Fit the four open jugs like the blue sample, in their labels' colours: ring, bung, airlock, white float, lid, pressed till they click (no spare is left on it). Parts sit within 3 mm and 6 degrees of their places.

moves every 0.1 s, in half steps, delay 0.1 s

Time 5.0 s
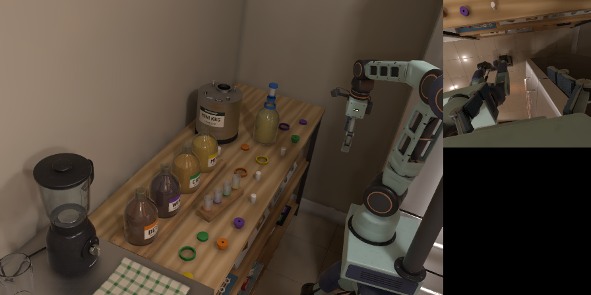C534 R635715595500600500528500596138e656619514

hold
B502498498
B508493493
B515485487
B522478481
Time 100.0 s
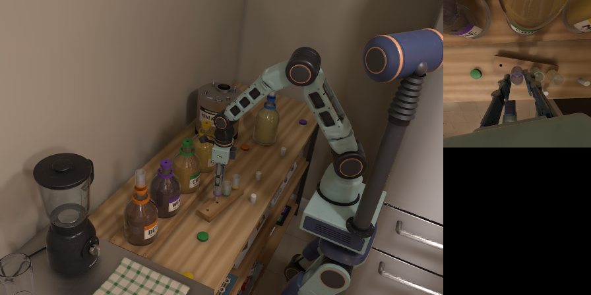C534 R524768591500600500521500598034e575634563

R447412487
R437416484500496500500
R436420483
R436418483500496500500
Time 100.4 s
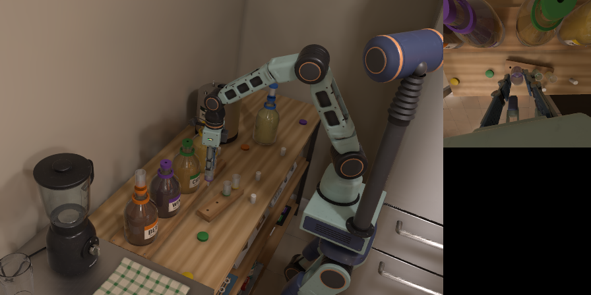C534 R513749588500600500519500598034e580630560

R436416483
R435416485498496499500e481512489
R435418485498496499500
R431424483500496500500
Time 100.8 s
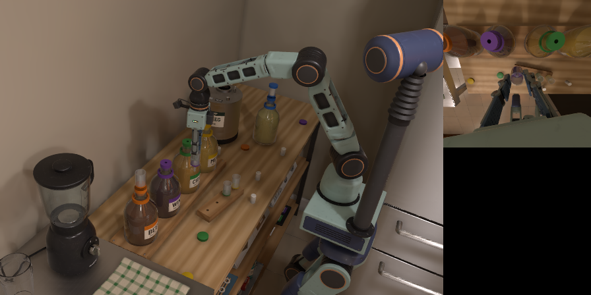C534 R499730585500600500517500599034e578632558

R427430482
R423444480499496502500
R423462480
R437482484
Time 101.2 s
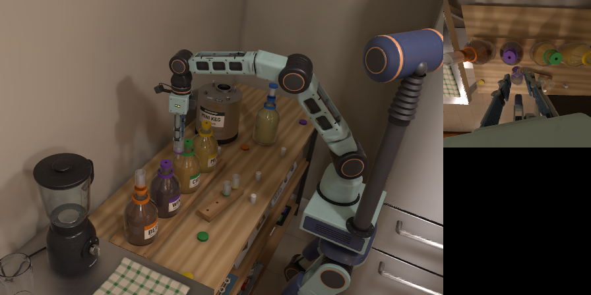C534 R483716580500600500514500599034e569638558

R455496490
R475500495
R489502498
hold
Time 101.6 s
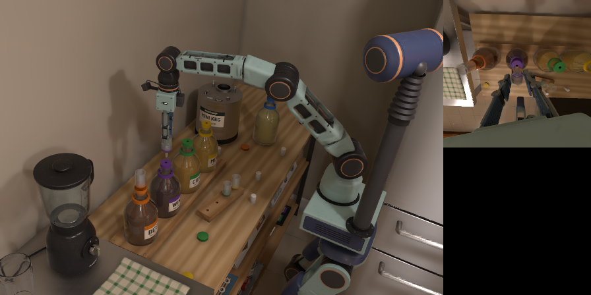C534 R475714578500600500514500599034e561646559

hold
hold
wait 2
R500514500
R500528500
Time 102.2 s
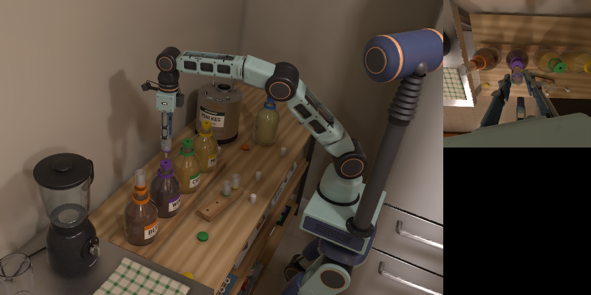C534 R475715578500600500514500599034e561646559

R498532499
R498528499
R500528500
R500532500
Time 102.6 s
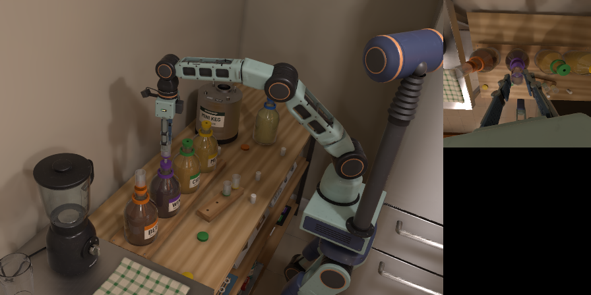C534 R475721578500600500514500599034e560646558

R500534500
R500534500
R501532498
R500542500
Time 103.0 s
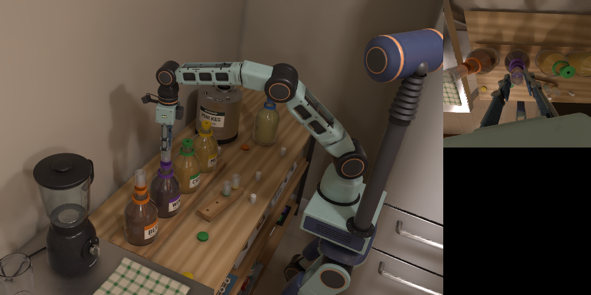C534 R475726578499600500514500599034e560647558

R500546500
hold
hold
hold
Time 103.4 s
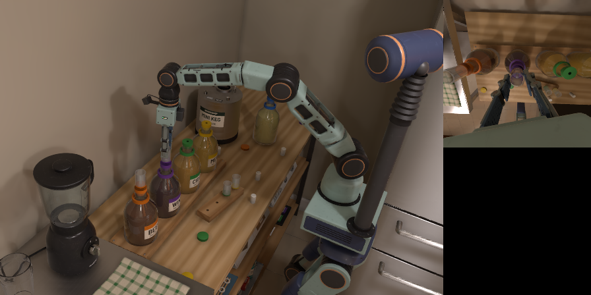C534 R475727578498600500514500599034e560646558

R500522500
R500508500
R500502500
R500498500499500497513
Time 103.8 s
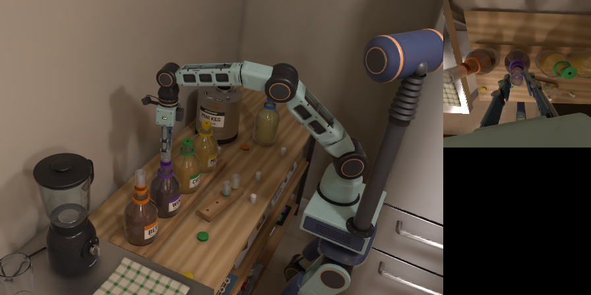C534 R475728578499600500514500599034e560647558

hold
hold
hold
hold
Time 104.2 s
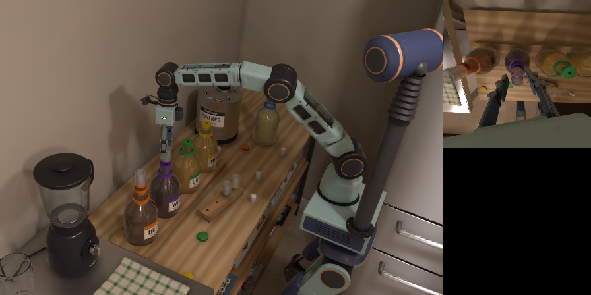C534 R475727578500600500514500599047e560647558

hold
R507494500
R520488498
R541496494500502500500
R562514493
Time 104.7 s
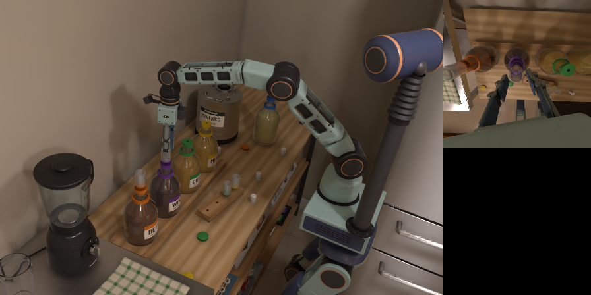C534 R478726578500600500514500599047e562645558

R578530497500504500500
R589538503500504500500
R589546511500504500500
R583552521501504498500
